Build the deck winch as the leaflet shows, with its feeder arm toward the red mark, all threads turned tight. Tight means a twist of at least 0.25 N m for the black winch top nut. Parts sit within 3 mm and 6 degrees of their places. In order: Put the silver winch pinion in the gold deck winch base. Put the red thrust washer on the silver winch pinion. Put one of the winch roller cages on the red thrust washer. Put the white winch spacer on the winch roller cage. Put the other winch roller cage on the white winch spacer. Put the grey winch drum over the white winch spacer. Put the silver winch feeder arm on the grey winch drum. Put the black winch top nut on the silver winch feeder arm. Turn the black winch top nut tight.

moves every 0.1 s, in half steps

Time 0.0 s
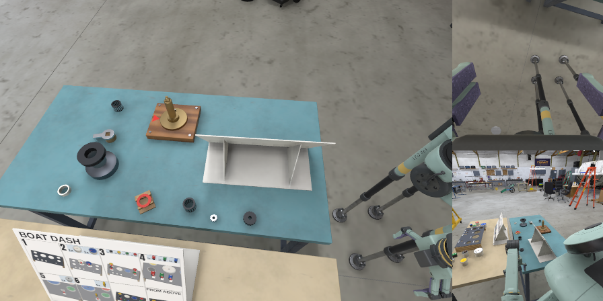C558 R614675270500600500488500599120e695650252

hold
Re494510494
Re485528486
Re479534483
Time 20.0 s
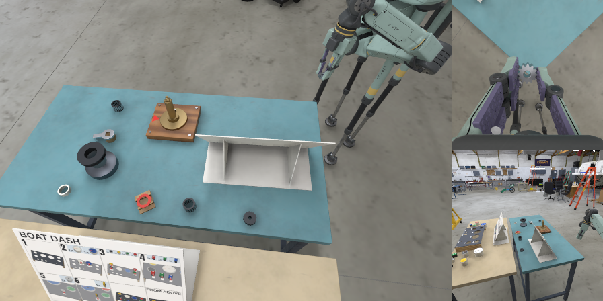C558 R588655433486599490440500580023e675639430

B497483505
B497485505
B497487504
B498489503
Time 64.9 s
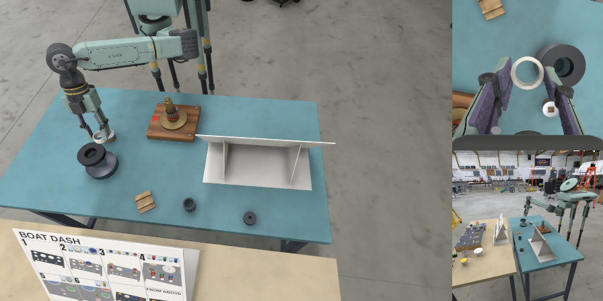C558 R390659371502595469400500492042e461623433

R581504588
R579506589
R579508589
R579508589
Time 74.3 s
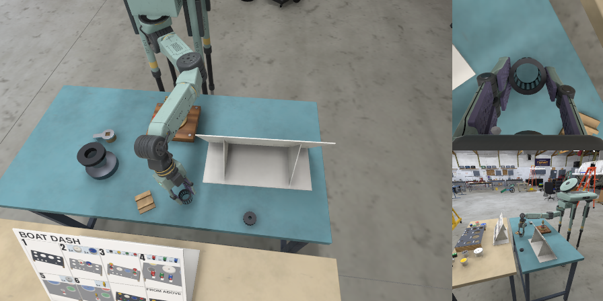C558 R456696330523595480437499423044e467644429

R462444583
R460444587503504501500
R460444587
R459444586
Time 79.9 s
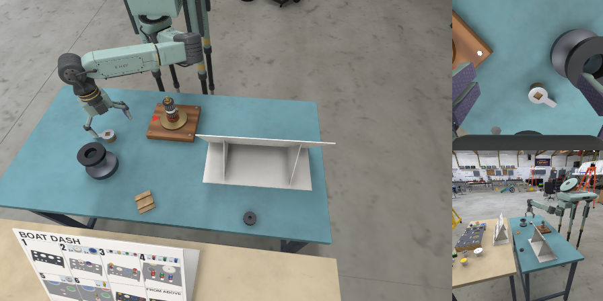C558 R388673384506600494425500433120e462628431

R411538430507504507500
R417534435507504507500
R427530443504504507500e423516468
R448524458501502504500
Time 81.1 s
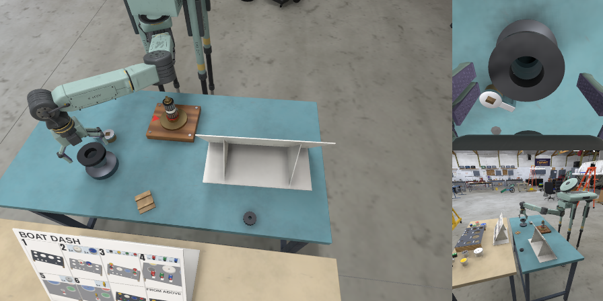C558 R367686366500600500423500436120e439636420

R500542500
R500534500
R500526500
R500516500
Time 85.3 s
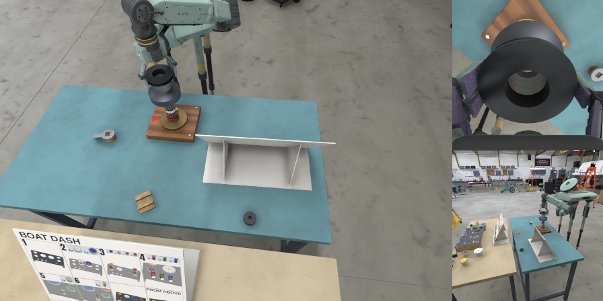C558 R436648420499600499423499436098e497623477

hold
hold
R501516502
R501536502
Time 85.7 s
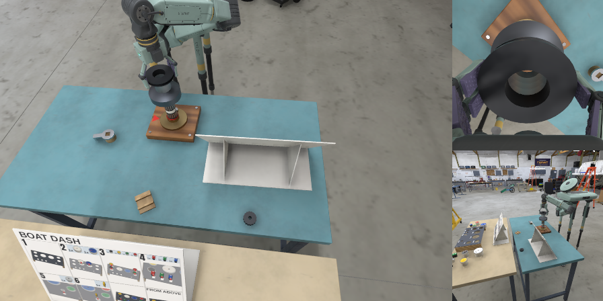C558 R436649420499600499423499436098e498623477

R501548502
R500546500
R501536502
R500522500
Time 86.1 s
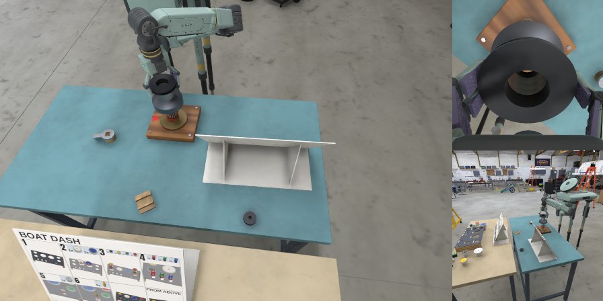C558 R436660420499600499423499436098e500629477

R498516501e502504503
R500516500e502504503
R501524502e505510504
R500534500e508518502
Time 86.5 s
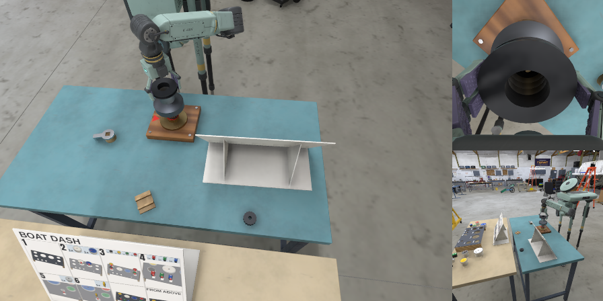C558 R436665420499600499423499436098e501631478

R500540500e507520500
R500538500e507520500
R501530502e506514501
R501522502e504510502
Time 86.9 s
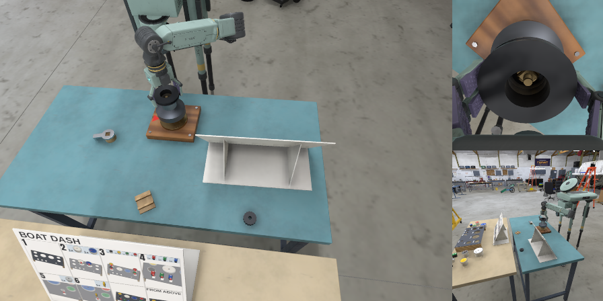C558 R436674420499600499423499436098e503635478

R500524500e503510501
R500532500e504516499
R500532500e504516499
R501526502e506516501
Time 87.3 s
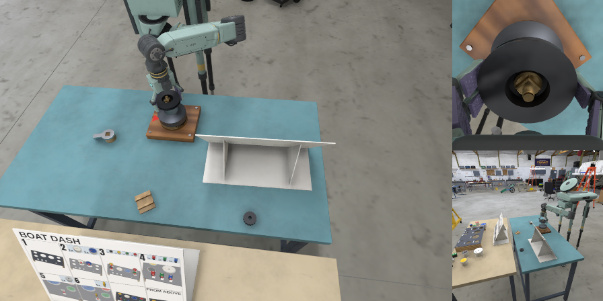C558 R436681420499600500423499436098e504638478

R500512500e503506501
Re501500502
hold
hold
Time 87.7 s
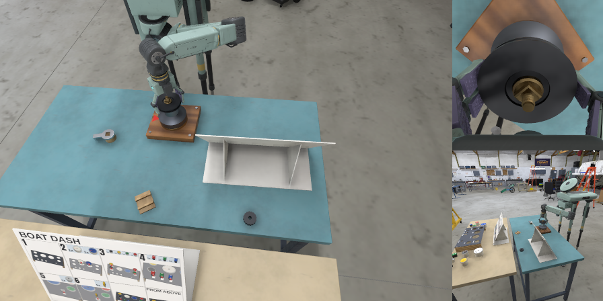C558 R436683420499600500423499436098e504640478

hold
R501496502
hold
R502496503
hold
R501496502
hold
hold
R501500502500500500516
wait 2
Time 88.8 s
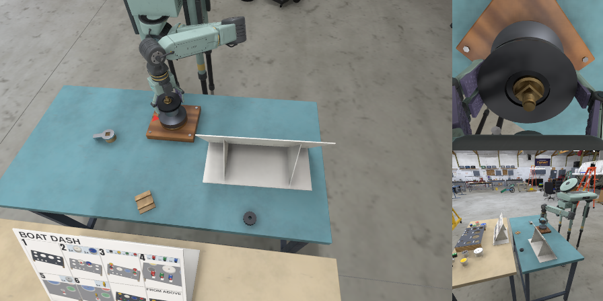C558 R436683421499600499423499436098e504640478

hold
hold
hold
R500500500
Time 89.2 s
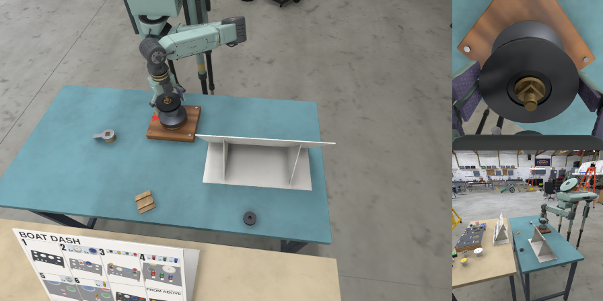C558 R436683421499600499423499436114e504640478

hold
R500488500
R500466500
R500440500500500500461
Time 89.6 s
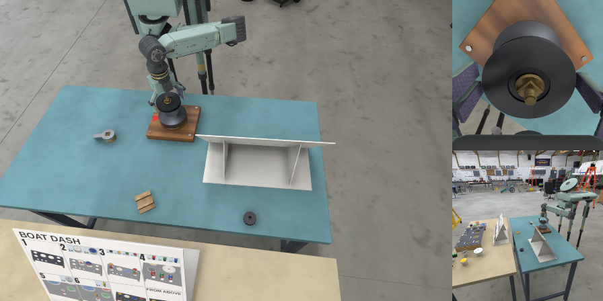C558 R436680421499600500423499436115e504638478

R500420500
R485418496500494500500
R456434489501488502500
R427462482502482499500e456440453
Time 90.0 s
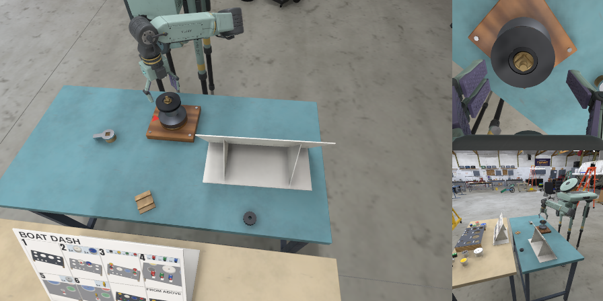C558 R432664420499600499426499433095e499629475

R408486475502480499500e449442443
R399500472500480500500e446466423
R397510473498480501500e446492413
R397522473498478501500e442510407
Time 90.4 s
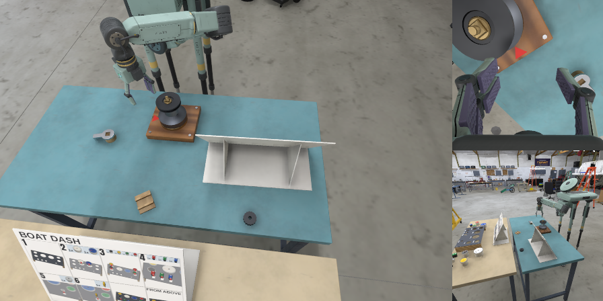C558 R412663414500600500437500423076e488621460

R403530474500478500500e441516412
R406538475500480500500e439514421
R408548475498480501500e438526423
R411558476498478501500e440532429
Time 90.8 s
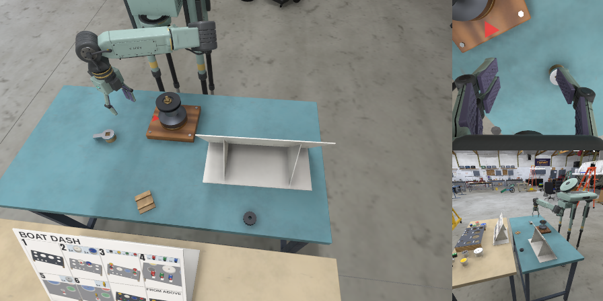C558 R392671409501600500449500414076e474625442

R418566478499478503500
R424572481499480503500
R430578482498480501500
R437578482498482501500
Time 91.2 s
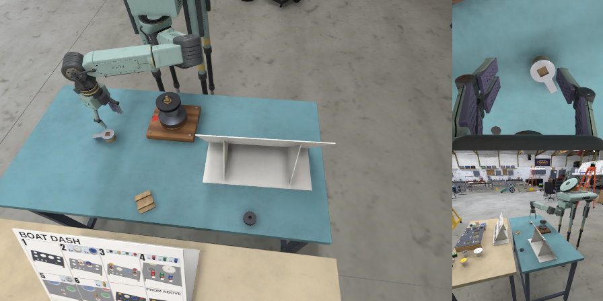C558 R376685405500600500463501407075e462629431

R444572485498484501500
R458554488498488501500
R470538491498490501500
R485522496
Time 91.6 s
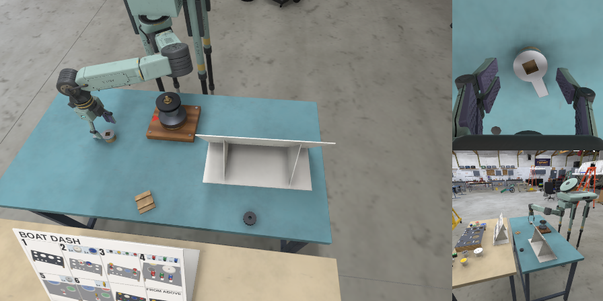C558 R366697402500600500472500404076e453633425

R494512499
hold
hold
hold
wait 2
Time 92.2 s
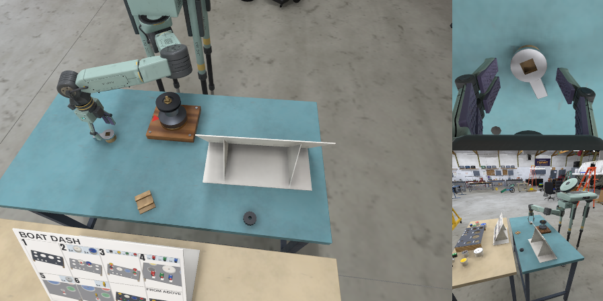C558 R365699402500600500473500404076e453634425

R499498498
hold
R499500498
hold
hold
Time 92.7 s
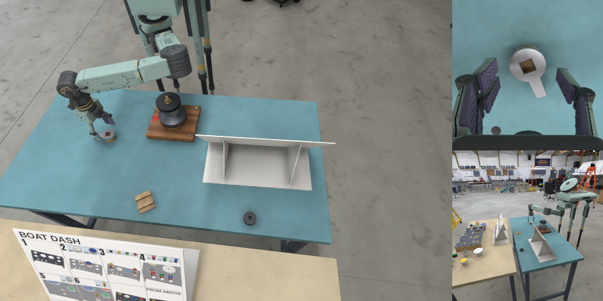C558 R365698402500600500473500404076e453634425

R502514499
R502526499
R502528499
R502520499
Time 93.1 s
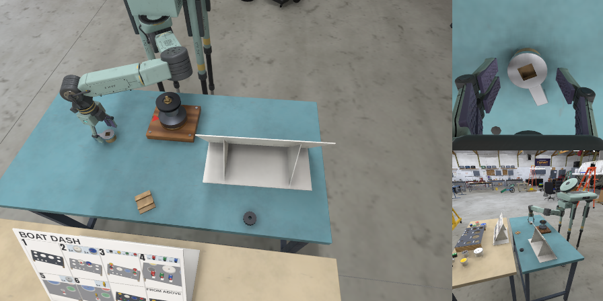C558 R366703402500600500473500404076e453636424

R500510500
hold
R500500500
R500500500500500500472
hold
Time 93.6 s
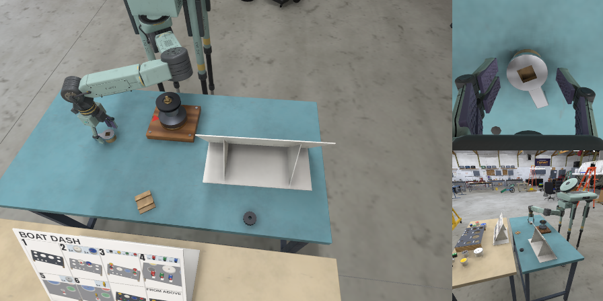C558 R366704402500600500473500404075e453636424

hold
hold
hold
hold
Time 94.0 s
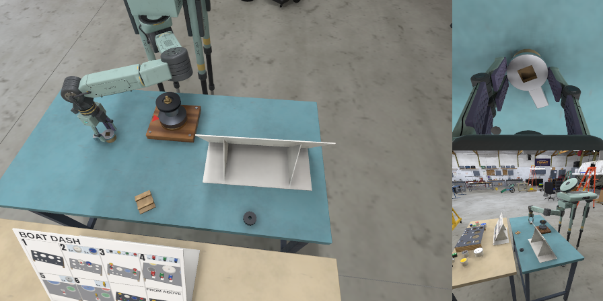C558 R366704402500600500473500404053e453636424

hold
hold
R500500500500500500492
hold
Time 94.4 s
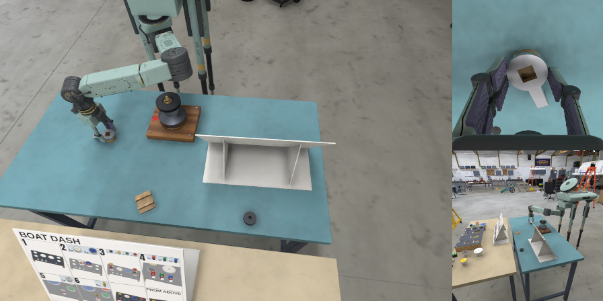C558 R366704402500600500473500404053e453636424

hold
hold
hold
R500476500
R504450502
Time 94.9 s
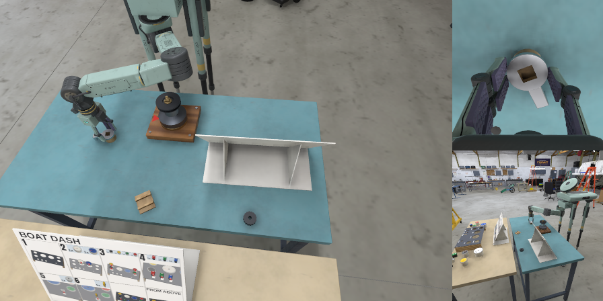C558 R366702402500600500473500404053e453636424

R521428505500502500500
R544420511501504502500
R570424518501506502500
R586436524500508500500
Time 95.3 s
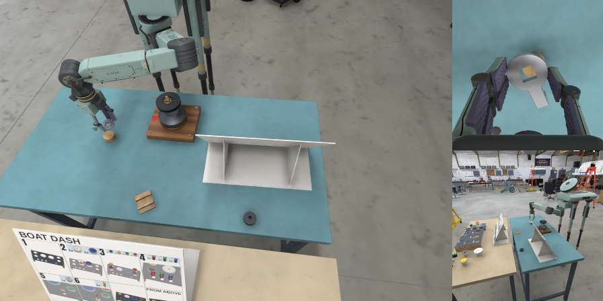C558 R374687404499600500470499404053e461629431

R594442525502510499500
R596442524502510499500
R597442526502510499500
R596444527501510497500
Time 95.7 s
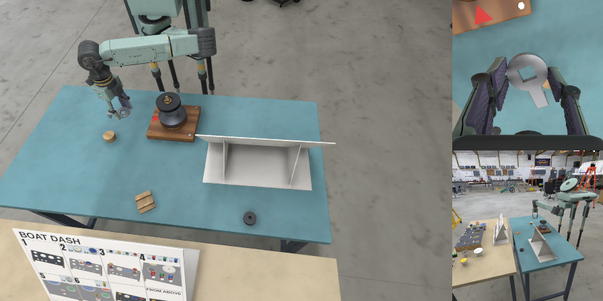C558 R394675409499600500464499407053e477627443

R600446526502510499500
R601452528502510499500
R607464529500510500500
R607478529500510500500e560514585
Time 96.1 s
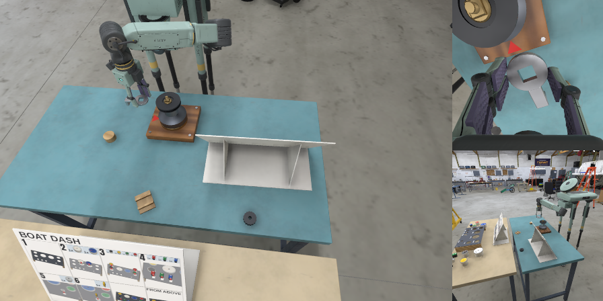C558 R415665415499600499457499410053e491629458

R600492526502510499500e550500592
R589502524502508499500e542506583
R563508518502506499500e527500564
R543508510e515490550
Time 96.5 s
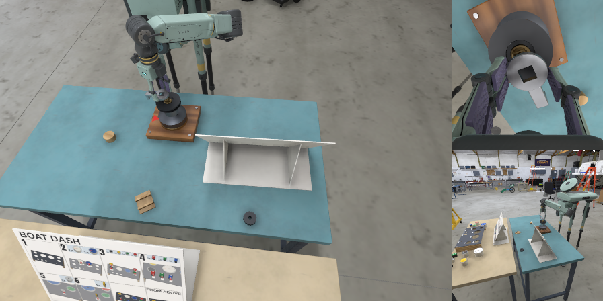C558 R433665420499600500451499413053e500631475

R521504505e506486530
Re502492513
hold
hold
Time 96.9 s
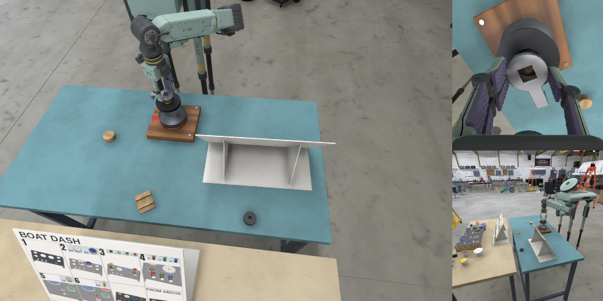C558 R436665421499600500451500413053e501628479

R502506499
R502514499499500503500
R500520500
R500520500
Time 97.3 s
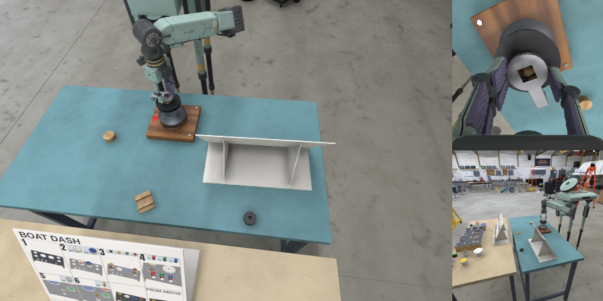C558 R436668421498600500451499413053e501630479

R500516500
R500512500
R500508500
R502510499
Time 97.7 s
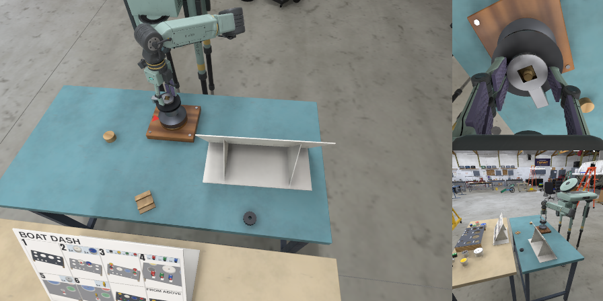C558 R436671421498600500451499413053e502632479

hold
hold
R501498502
hold
R501500502502500499510
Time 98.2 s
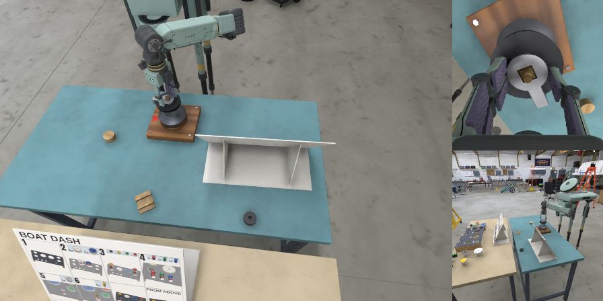C558 R436672420498600500451499413053e502632479

hold
hold
hold
R500496500
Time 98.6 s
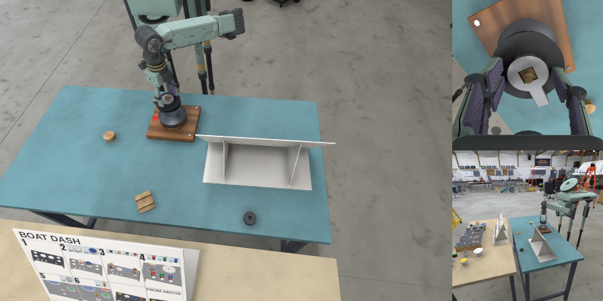C558 R436672421499600500451500413063e502632479

R500480500
R500464500
R500460500
R500470500
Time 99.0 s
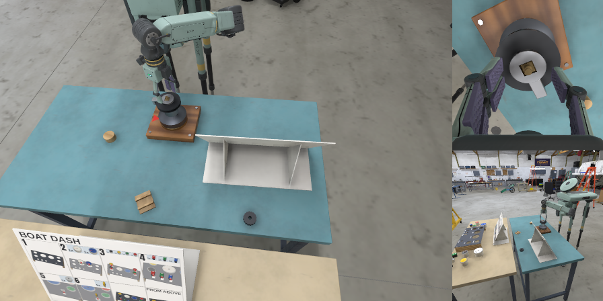C558 R436666421499600500451500413063e501630479

R500482500
hold
hold
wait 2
B500501500
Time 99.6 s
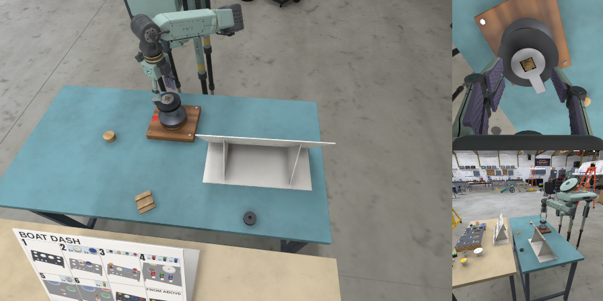C558 R436664421499600500451500413063e501629479

B499503499
B498506499
B498507499
B498509499
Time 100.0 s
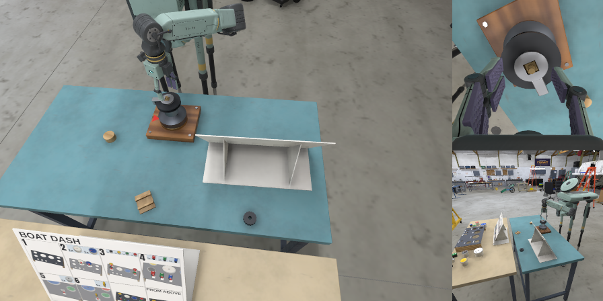C558 R438664421499600500451500413063e502629479

B498510498
B497512497
B496514497
B496516497
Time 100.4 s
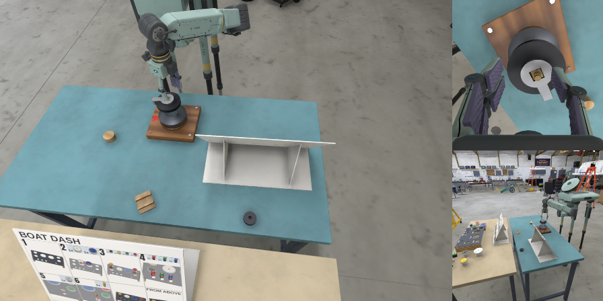C558 R442664422499600500450500413063e507629479

B496517497
B496519497
B495520497
R500500500 B494522496
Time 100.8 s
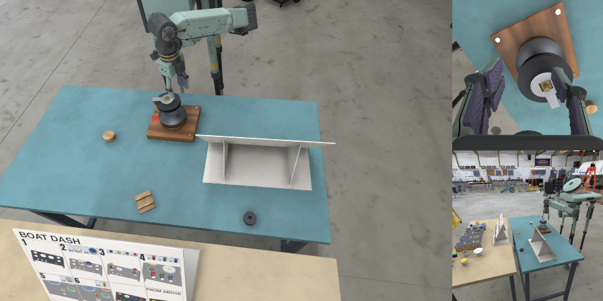C558 R449664423499600501449500414063e514629479

B494524496
B494525496
B493527495
B493528494
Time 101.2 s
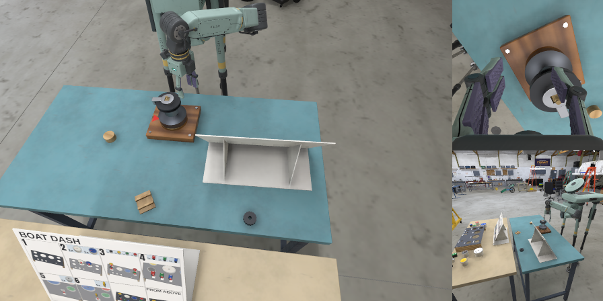C558 R458664424499600501448500414063e524629480

B493530495
B493531495
B492532494
B491534494
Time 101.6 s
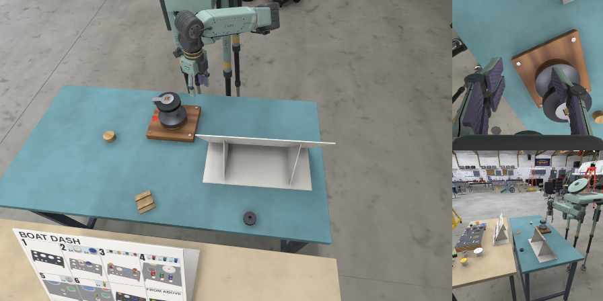C558 R469664425499600501447500415063e535629480

B491535494
B491536494
B491537493
B491538493
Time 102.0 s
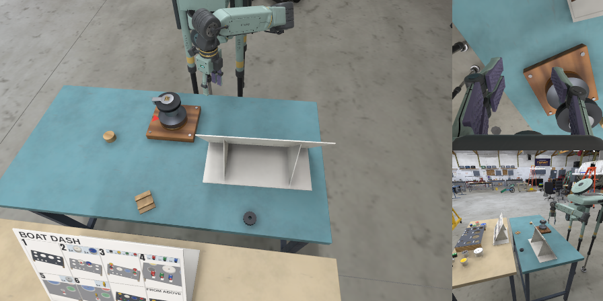C558 R483664426499600501445500416063e549629480

B491540493
B490541493
B490541492
B490542492
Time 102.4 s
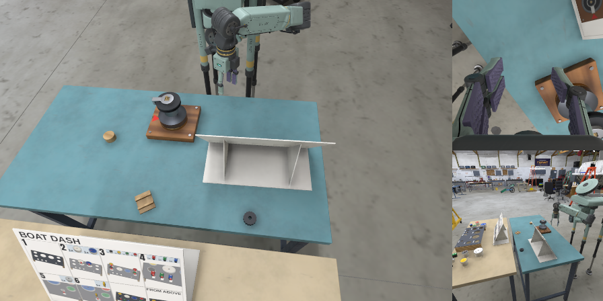C558 R497664427499600501443500418063e565629479

B489544492
B489544493
B489545492
B489545492
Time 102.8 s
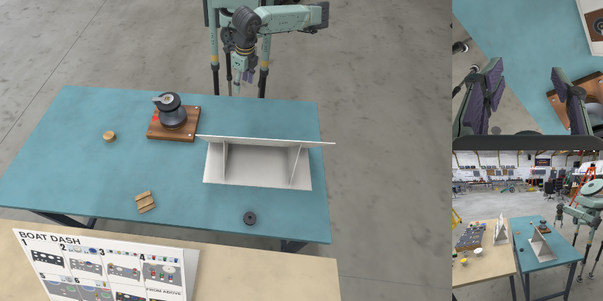C558 R513664428499600501442500419063e582629479

B489546492
B488547492
B489547491
B488548491
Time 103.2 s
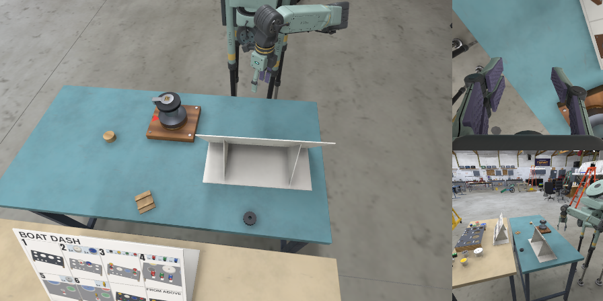C558 R530664429499600501440500420063e600629478

B488548491
B488548492
B489549491
B488548491
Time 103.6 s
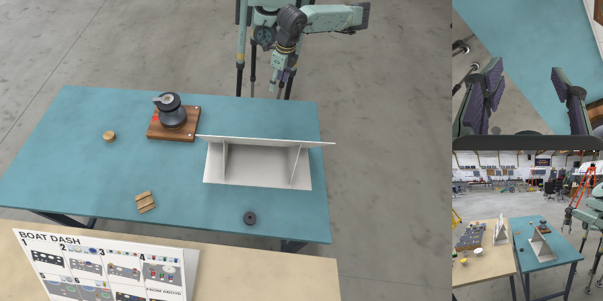C558 R547664429499600501438500422063e618629476

B488549491
B488549492
B488550492
B488548491
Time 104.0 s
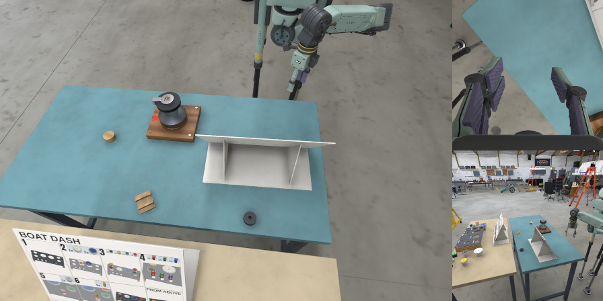C558 R565664428499600501436500423063e637629474

B488548491
B488548491
B489548492
B489548492
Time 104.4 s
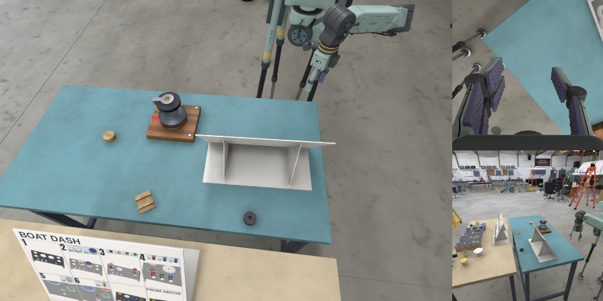C558 R583664427499600501434500425063e656629471

B489547492
B488546491
B489545491
B489546492
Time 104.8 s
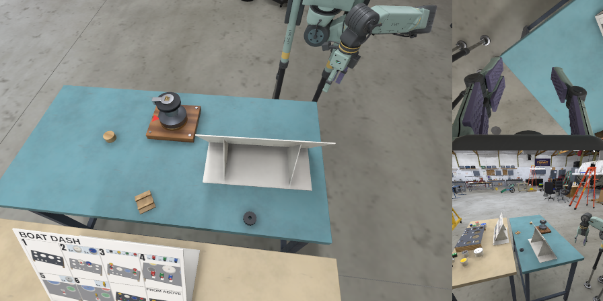C558 R599664426499600501432500427063e674629468

B489544493
B489543492
B489544492
B490543492
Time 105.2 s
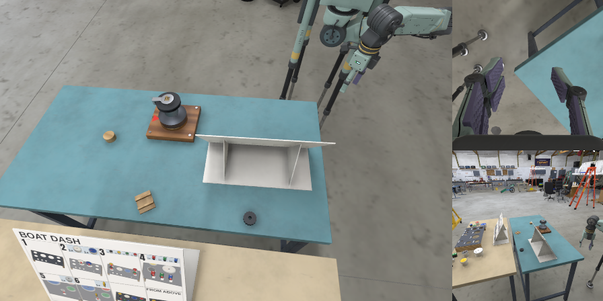C558 R615664425499600501430500428063e691629465

B490541493
B490540493
B490539493
B491539493
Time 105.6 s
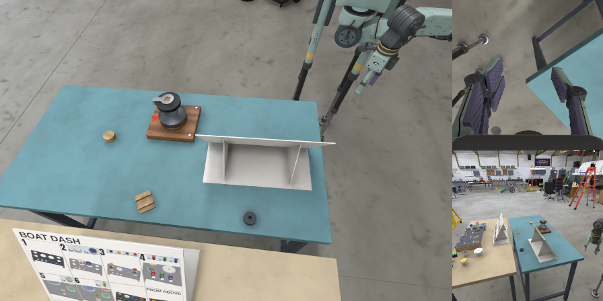C558 R630664423499600501429500430063e706629461

B491537493
B491537493
B491535494
B492535494
